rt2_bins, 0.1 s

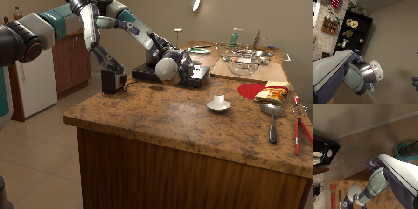R 425 146 1207, 81 42 -42, -10 -60 -79, 90, tips 15 -5 122, 21 100 120, 4 101 123, -13 101 119, -28 99 100. L 511 252 1134, -2 -93 -36, -95 13 -30, 55, tips 15 -12 123, 22 -83 123, 4 -82 123, -13 -75 120, -28 -76 108. Camera 695 -423 1318, -29 88 -37, 94 33 5

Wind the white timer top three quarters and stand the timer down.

0 127 127 129 116 126 134 7 128 128 128 128 128 128 128 128 128 128 128 128 128 128 128 125 119 132 125 123 115 145 128 129 129 128 127 129 128 128 128 128 128 128 128 128 128
